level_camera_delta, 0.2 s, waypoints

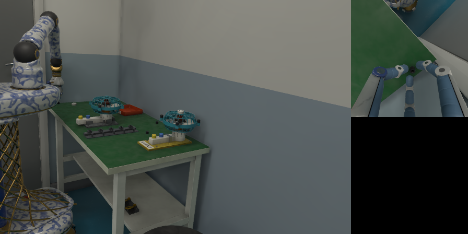R -783 458 1870, 0 100 0, -77 0 64, 24, tips 0 -11 143, 21 12 147, -21 12 147. Base. Camera 509, 2 27 96, 100 -9 0

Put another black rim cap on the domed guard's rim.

R500500500500500500495t500515490i500500500m500500500 B500500500
